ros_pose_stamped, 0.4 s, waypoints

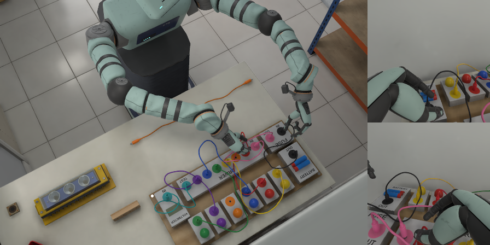R 761 36 946, 12 65 -75, 99 -16 2, 10, tips 13 23 104, 13 55 105, 5 37 65. L 807 175 989, 11 -62 -78, -98 -18 0, 10, tips 13 -23 105, 13 -55 106, 5 -36 63. Base. Camera 1042 -359 2180, -34 18 -92, 49 87 -1
right_pose: {position: {x: 0.7615, y: 0.0362, z: 0.9457}, orientation: {x: -0.712, y: -0.608, z: -0.272, w: 0.222}}
right_gripper: {position: 0.0104}
right_thumb: {thumb_x: 0.0130, thumb_y: 0.0229, thumb_z: 0.1043}
right_index: {index_x: 0.0132, index_y: 0.0553, index_z: 0.1051}
right_middle: {middle_x: 0.0050, middle_y: 0.0365, middle_z: 0.0651}
left_pose: {position: {x: 0.8071, y: 0.1748, z: 0.9889}, orientation: {x: 0.724, y: -0.604, z: 0.256, w: 0.215}}
left_gripper: {position: 0.0099}
left_thumb: {thumb_x: 0.0128, thumb_y: -0.0234, thumb_z: 0.1046}
left_index: {index_x: 0.0132, index_y: -0.0553, index_z: 0.1056}
left_middle: {middle_x: 0.0053, middle_y: -0.0363, middle_z: 0.0625}
base: {forward: 0.0000, left: 0.0000, turn_left: 0.000}

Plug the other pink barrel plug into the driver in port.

right_pose: {position: {x: 0.7604, y: 0.0309, z: 0.9579}, orientation: {x: -0.712, y: -0.608, z: -0.271, w: 0.222}}
right_gripper: {position: 0.0106}
right_thumb: {thumb_x: 0.0129, thumb_y: 0.0227, thumb_z: 0.1044}
right_index: {index_x: 0.0131, index_y: 0.0553, index_z: 0.1051}
right_middle: {middle_x: 0.0050, middle_y: 0.0365, middle_z: 0.0631}
left_pose: {position: {x: 0.8082, y: 0.1749, z: 0.9875}, orientation: {x: 0.724, y: -0.604, z: 0.256, w: 0.215}}
left_gripper: {position: 0.0094}
left_thumb: {thumb_x: 0.0129, thumb_y: -0.0234, thumb_z: 0.1049}
left_index: {index_x: 0.0132, index_y: -0.0556, index_z: 0.1057}
left_middle: {middle_x: 0.0053, middle_y: -0.0363, middle_z: 0.0626}
